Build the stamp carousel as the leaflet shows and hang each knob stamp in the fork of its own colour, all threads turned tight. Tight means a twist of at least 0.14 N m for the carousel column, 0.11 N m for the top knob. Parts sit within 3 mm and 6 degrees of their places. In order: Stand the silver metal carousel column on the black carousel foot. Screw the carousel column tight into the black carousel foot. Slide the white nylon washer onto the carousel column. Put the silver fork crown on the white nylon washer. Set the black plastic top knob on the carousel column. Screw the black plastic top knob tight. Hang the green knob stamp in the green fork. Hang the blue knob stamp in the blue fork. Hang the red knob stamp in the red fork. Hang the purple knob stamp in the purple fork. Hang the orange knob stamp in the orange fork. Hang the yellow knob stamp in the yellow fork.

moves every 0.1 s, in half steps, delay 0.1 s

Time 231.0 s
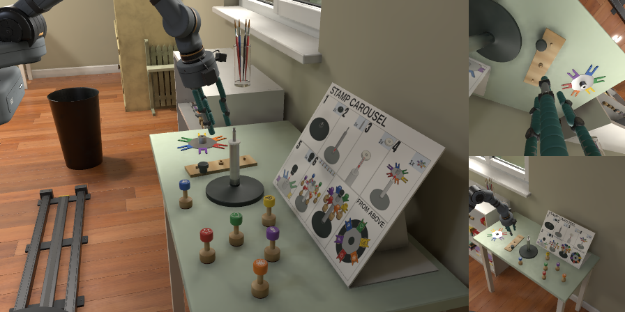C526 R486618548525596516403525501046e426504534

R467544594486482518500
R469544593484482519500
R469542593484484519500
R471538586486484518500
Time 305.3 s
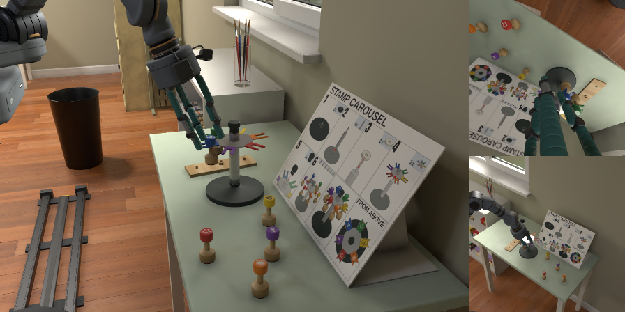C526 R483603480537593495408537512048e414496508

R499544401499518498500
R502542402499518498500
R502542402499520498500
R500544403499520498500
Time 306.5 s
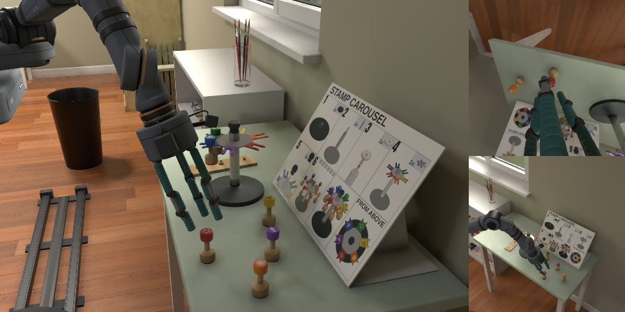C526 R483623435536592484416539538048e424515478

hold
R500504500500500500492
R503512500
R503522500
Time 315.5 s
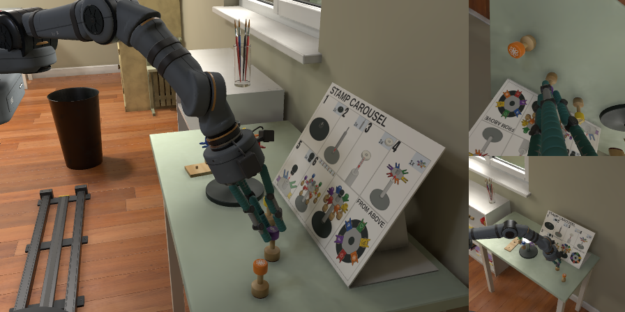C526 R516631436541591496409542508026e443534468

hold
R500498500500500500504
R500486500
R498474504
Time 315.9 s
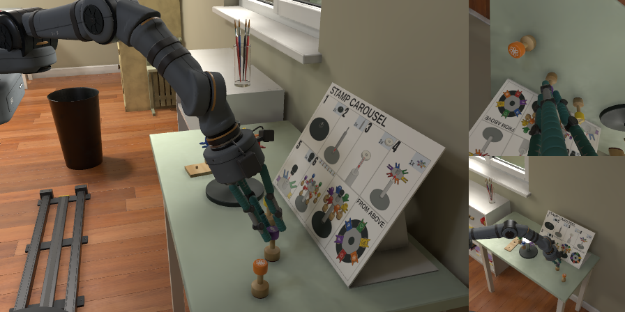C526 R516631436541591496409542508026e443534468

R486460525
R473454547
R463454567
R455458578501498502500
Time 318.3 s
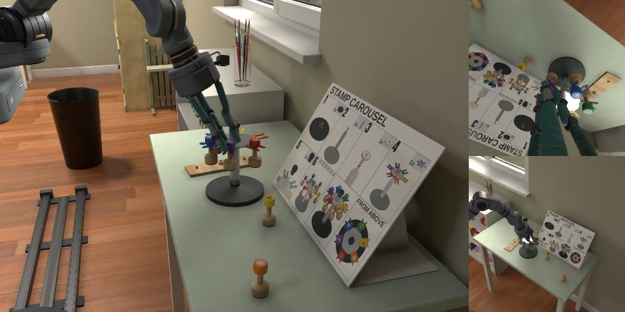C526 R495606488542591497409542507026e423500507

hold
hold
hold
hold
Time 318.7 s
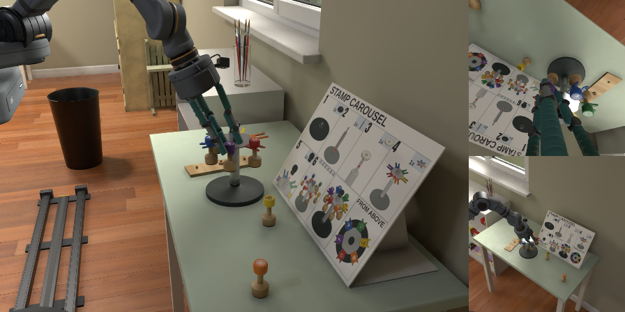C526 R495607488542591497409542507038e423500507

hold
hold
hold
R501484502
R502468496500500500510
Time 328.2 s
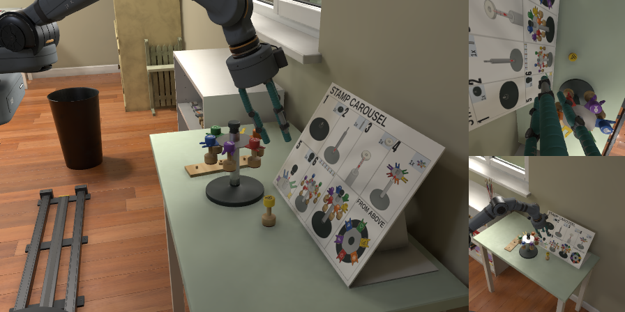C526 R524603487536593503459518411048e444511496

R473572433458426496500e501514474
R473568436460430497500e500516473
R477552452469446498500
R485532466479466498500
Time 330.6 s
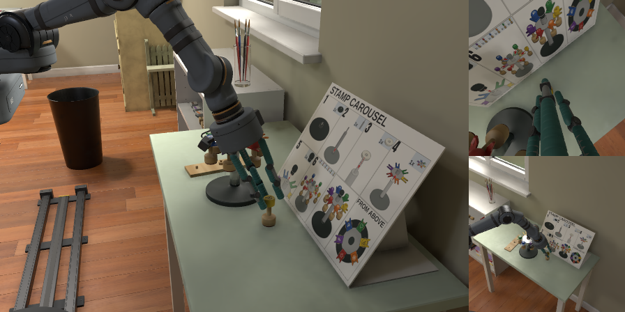C526 R517631467541591492529479406032e447521486

hold
hold
R500500500500500500492
hold
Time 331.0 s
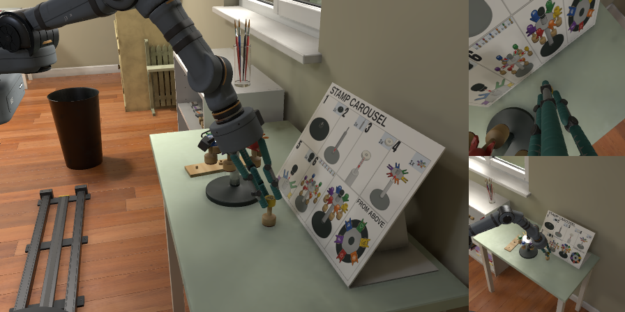C526 R517631467541591492529479406026e447521486

R500498500500500500504
R500484500
R500466500
R498436501
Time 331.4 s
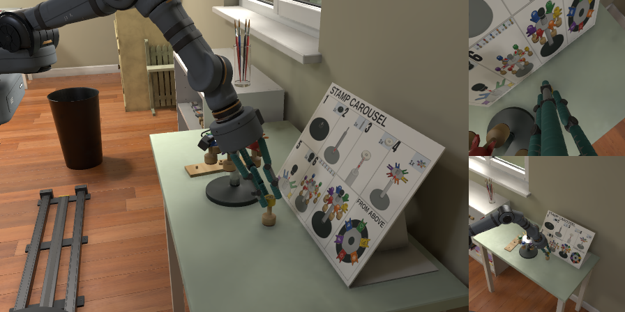C526 R517629467541591492528479406026e446519486

R499414506
R510412530
R520428557498498501500
R532456583498496501500
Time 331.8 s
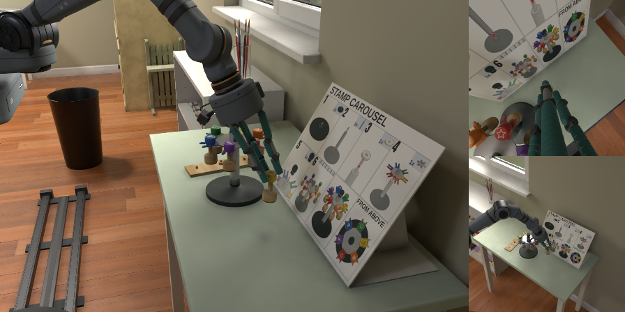C526 R518612471541591493529479406026e442509492

R538476596
R539486600
R535488601
R524488604500498497500
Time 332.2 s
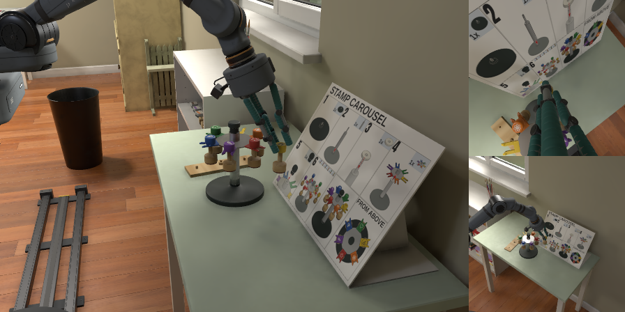C526 R526607491540591492530479407026e444511505

R511492606
R491496606500498500500
R473498602500498500500
R453500594500498500500
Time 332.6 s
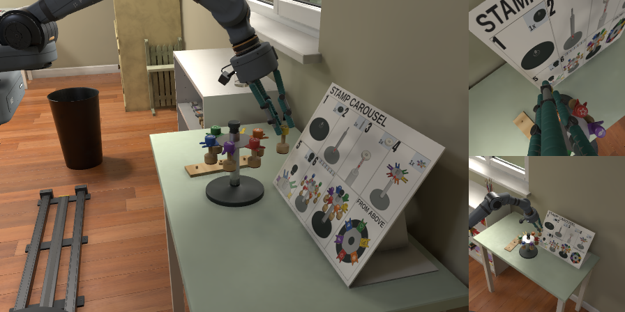C526 R527605511541591493531479407026e444512516

R436500582
R420500559501498502500
R413500537
R429500515
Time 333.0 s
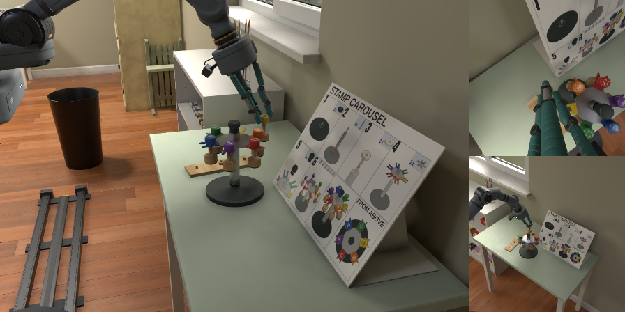C526 R515605529541591494532479408026e435505529

R454500502
R479502498
hold
hold
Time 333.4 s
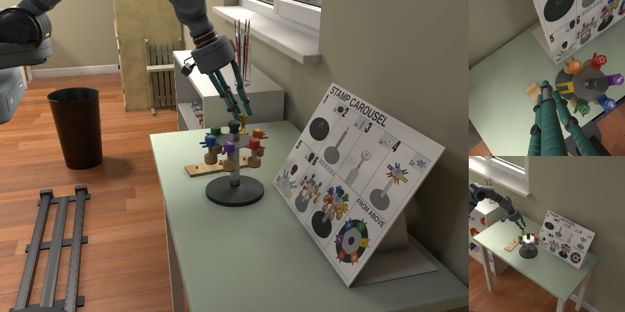C526 R503605531541591494533480408026e428499531

hold
R496500488499498496500
R492498476498498494500
R488498467498500494500
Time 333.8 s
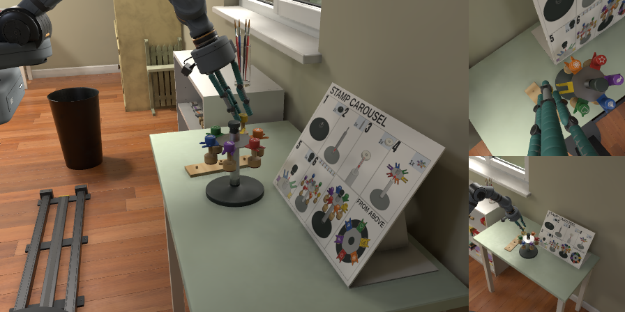C526 R503605530541591494533479408026e427499531

R489502461499500496500
R490504460
R493506463
R496510478
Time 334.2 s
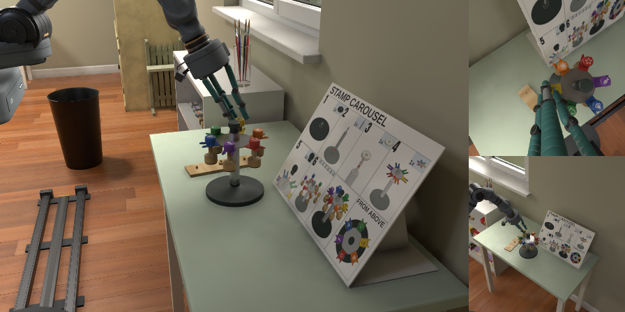C526 R501605522545589494533477408026e426497527

R498512491500500500512
hold
hold
R500500500
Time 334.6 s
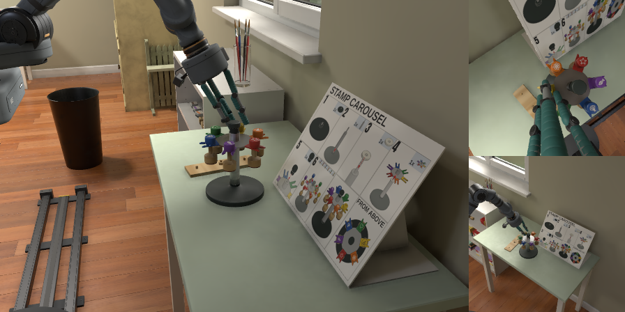C526 R500607519545589494533477408033e427497525

hold
hold
R500488500
R497472500500500500540
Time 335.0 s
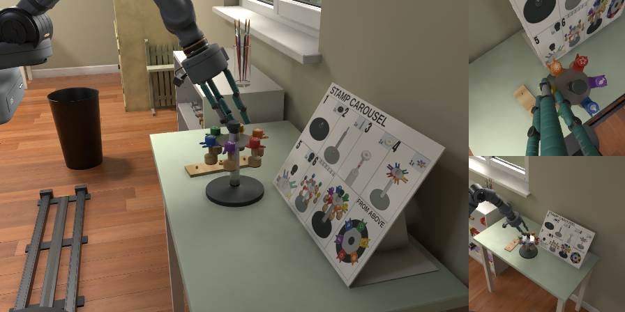C526 R500607519545589494533477408038e426498525

R488450497500500500540
R474434492500500503540
R453432487501502504540
R437436482502500506540
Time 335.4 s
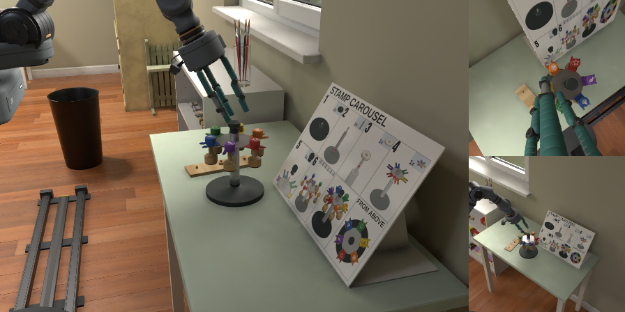C526 R498597519544589493533477408049e421491523

R429438478500500507540e426456487
R429440478500500507540e424464491
R430444482500500507540
R436448480500500507540
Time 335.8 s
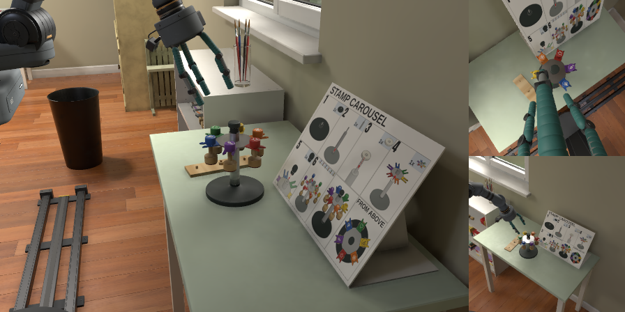C526 R484583514541591494533479408084e405481521

R454462484502500506535
R470476490501500504500
R486490495
hold
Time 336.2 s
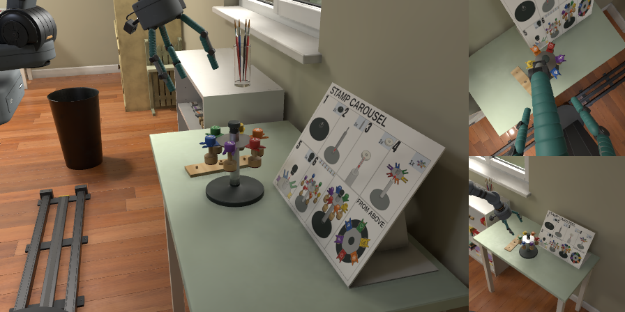C526 R473575511538592495534481408120e393477519

hold
hold
hold
hold
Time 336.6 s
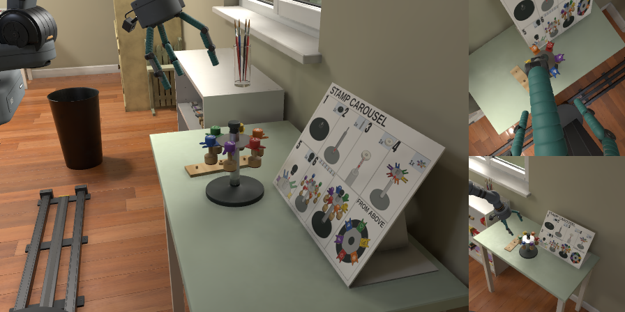C526 R473574511538593495534481408128e393477519

hold
hold
hold
hold
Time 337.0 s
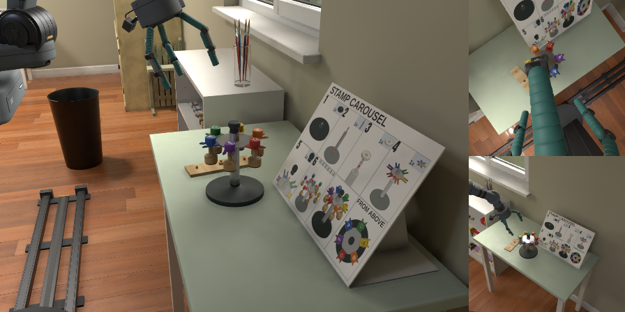C526 R473574511538593495534481408128e393477519

hold
hold
hold
hold
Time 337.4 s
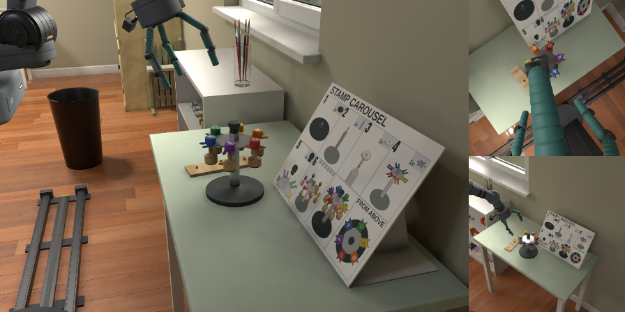C526 R473574511538593495534481408128e393477519

done
